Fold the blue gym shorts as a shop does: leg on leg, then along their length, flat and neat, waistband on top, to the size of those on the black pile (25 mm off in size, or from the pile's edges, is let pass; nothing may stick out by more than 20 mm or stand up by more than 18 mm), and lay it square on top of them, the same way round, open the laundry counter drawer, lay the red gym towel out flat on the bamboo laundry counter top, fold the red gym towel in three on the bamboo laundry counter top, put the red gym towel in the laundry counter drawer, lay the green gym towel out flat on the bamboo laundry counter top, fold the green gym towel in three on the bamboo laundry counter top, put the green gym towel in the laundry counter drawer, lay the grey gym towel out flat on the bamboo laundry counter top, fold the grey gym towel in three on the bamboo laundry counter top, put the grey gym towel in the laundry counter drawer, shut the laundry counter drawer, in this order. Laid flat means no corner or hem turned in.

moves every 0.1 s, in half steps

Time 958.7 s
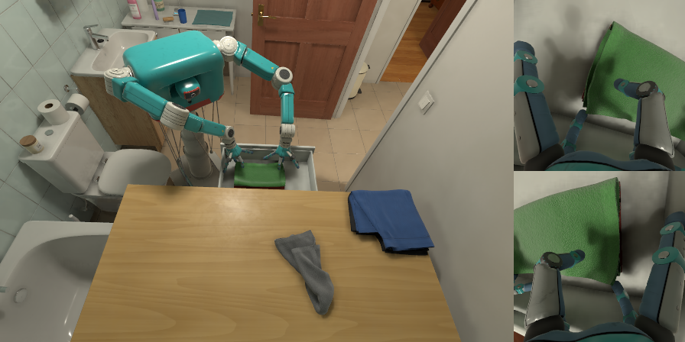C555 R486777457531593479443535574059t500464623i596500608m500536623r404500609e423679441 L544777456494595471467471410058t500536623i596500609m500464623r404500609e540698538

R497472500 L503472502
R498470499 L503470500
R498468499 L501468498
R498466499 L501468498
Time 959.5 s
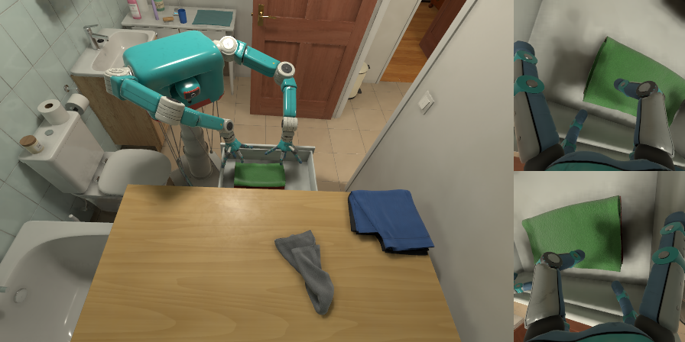C555 R486765456531593479445536575058t500464623i596500608m500536623r404500609e421668438 L545765455495595470468470410058t500536623i596500609m500464623r404500609e543692540

R495464494500502500500 L500466493
R496464492500502500500 L500468493498500499500
R494464491498502499500e492470494 L499466492498500499500
R493464490498502499500e490470493 L500466490497500500500
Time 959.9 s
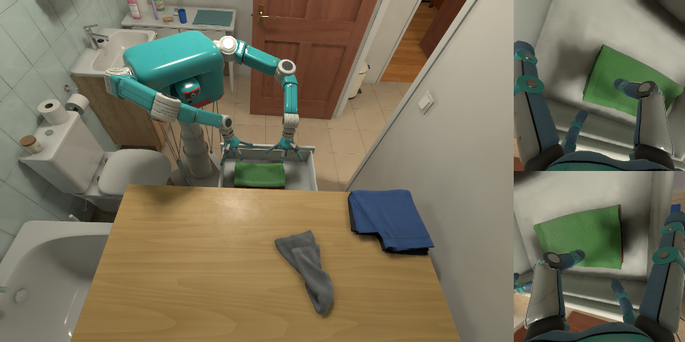C555 R485757454531592478446537576058t500464623i596500608m500536623r404500609e419662436 L545758453495595469467469411058t500536623i596500609m500464623r404500609e543689540

R493464490501502498500e489470492 L500468490497500500500
R494464488501502498500e487472491 L499468487
R492466487500502500500 L498468486498500499500
R490466486500502500500 L498468486
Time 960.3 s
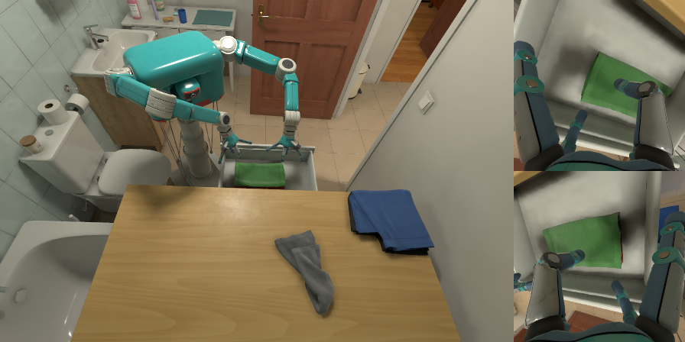C555 R483750451532592478447537577058t500464623i596500608m500536623r404500609e416656434 L545752450495594467467468411058t500536623i596500609m500464623r404500609e544686539

R490466486498502499500 L499470487497500500500
R492466484498502499500 L499470484496500499500
R492468484500502500500 L499472484
R490470483501502498500 L499474484498500499500
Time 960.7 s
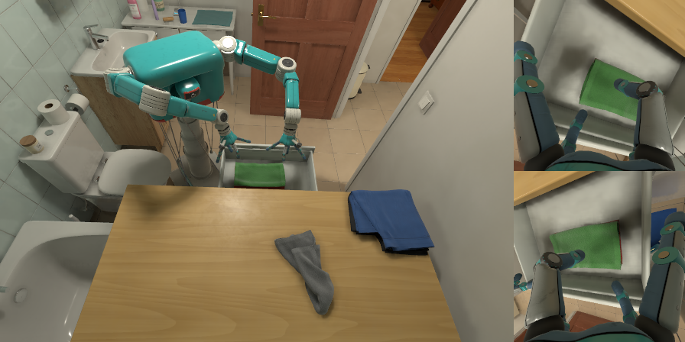C555 R481743447532592477449537577058t500464623i596500608m500536623r404500609e413651431 L545746446495594465467466412058t500536623i596500609m500464623r404500609e543684537

R490470483 L499476484
R490470483498502499500 L499476484498500499500
R490472483 L499476484497500500500
R490474483500502500500 L499478484
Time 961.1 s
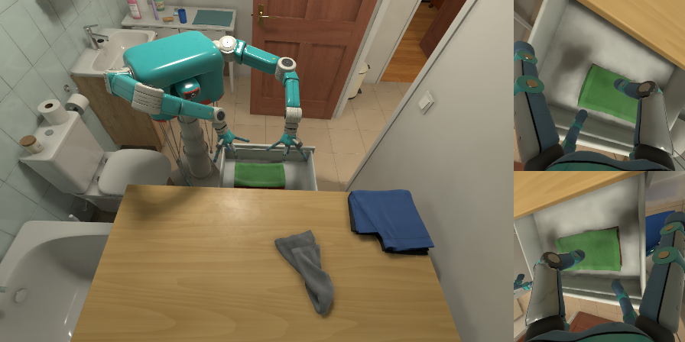C555 R479738443533592476450538578058t500464623i596500608m500536623r404500609e408647429 L545741442495593464467465412058t500536623i596500609m500464623r404500609e542682534

R492476484500502500500 L499480484498500499500
R492478484 L498482486
R492480487501502498500 L499484487498498499500
R491482489 L499484487
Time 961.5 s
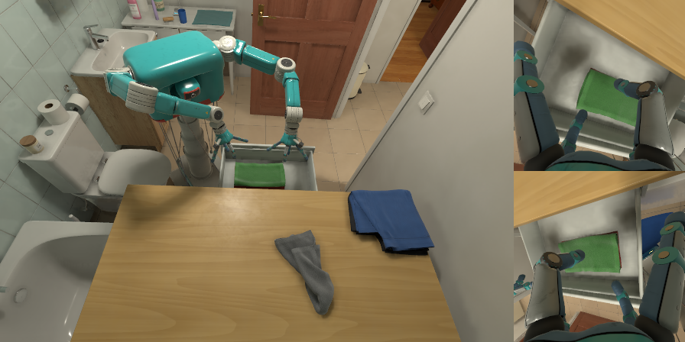C555 R478733439533591476451538579058t500464623i596500608m500536623r404500609e405644427 L545738439496593464468464412058t500536623i596500609m500464623r404500609e541681531

R495488494
R498494499 L498494499
hold
L499498502
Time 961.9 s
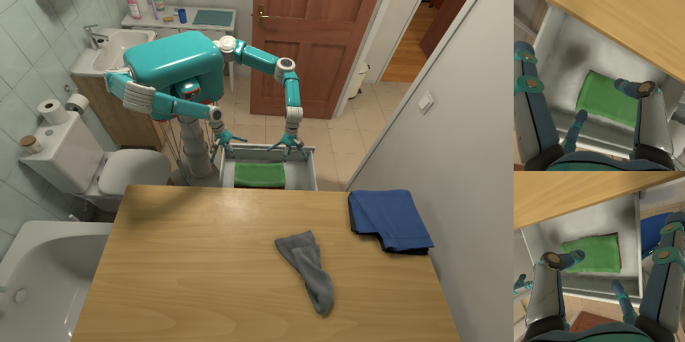C555 R477732438533591476452538579058t500464623i596500608m500536623r404500609e404644426 L545737438496593463468464412058t500536623i596500609m500464623r404500609e541681530

hold
hold
hold
B500500494
B500500482
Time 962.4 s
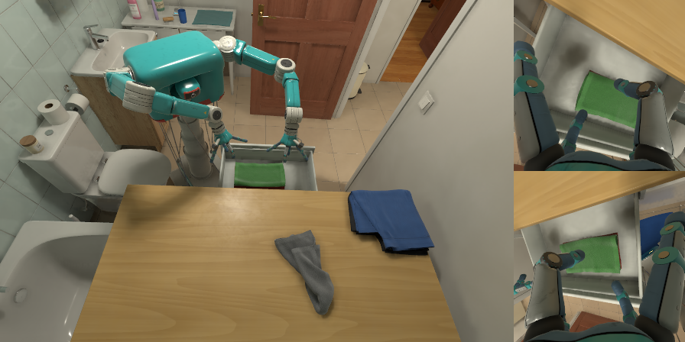C555 R477732438532591476452538579058t500464623i596500608m500536623r404500609e403644426 L544737437496593463467464413058t500536623i596500609m500464623r404500609e541681529

B500500468
R496496499 L496496499 B500499457
L497496498 B500497448
L499498497500502500500 B500496439
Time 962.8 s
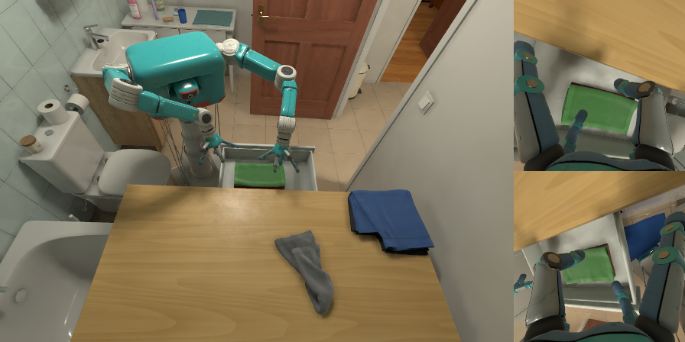C555 R464732430529591472464538585058t500464623i596500608m500536623r404500609e392644428 L531737419491593464455464418058t500536623i596500609m500464623r404500609e541681514

B500494433
R498498499 L498498499 B500491429
B500488428
L498498499 B500486430
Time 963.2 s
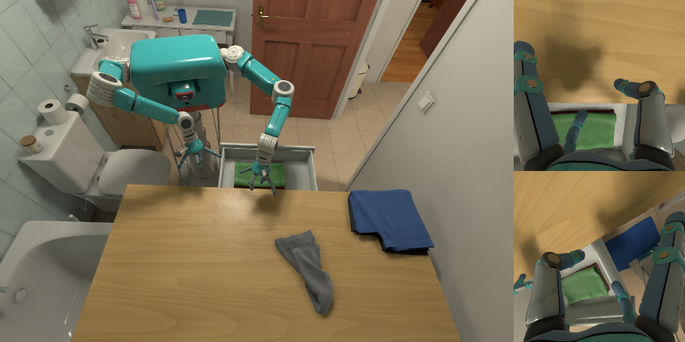C555 R442732419522591466484538591058t500464623i596500608m500536623r404500609e372644434 L504737394483593467437464431058t500536623i596500609m500464623r404500609e536681484

B499483435
B498480442
B497477447
B496474453
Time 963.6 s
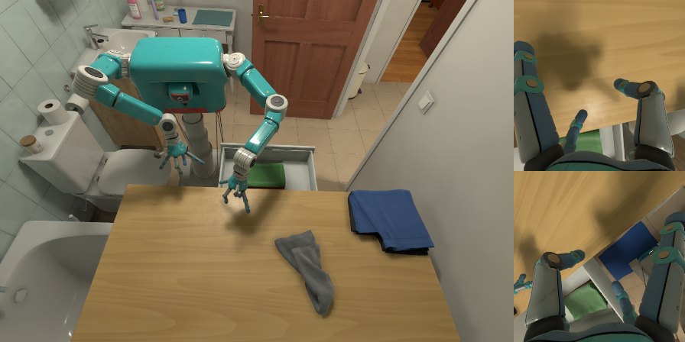C555 R424732414515591463501538593058t500464623i596500608m500536623r404500609e356644442 L481737378477593471426464444058t500536623i596500609m500464623r404500609e527681460

B496472459
B496471467
L502496504 B497469479
R502496504
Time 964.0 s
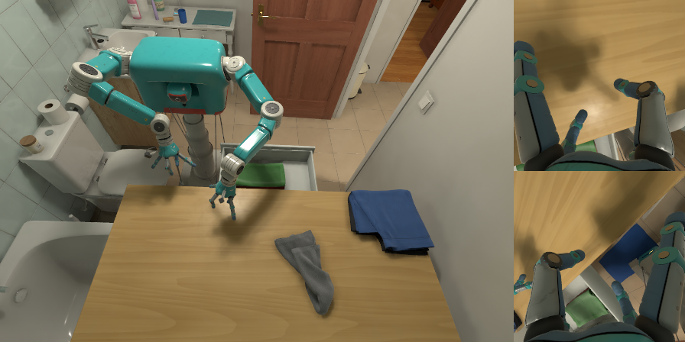C555 R416732413512591462508538592058t500464623i596500608m500536623r404500609e350644447 L470737373475593473421464450058t500536623i596500609m500464623r404500609e522681450

R502496504
hold
hold
hold
